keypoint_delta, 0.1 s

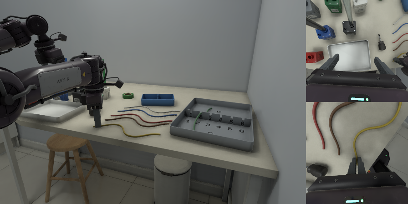R -201 289 619, 0 100 -1, 21 -1 -98, 5. L -391 151 764, 12 97 20, 85 0 -52, 110. Camera 1123, 0 32 95, 100 0 0

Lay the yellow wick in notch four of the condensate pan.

R504492498501500498499501508 L500500500
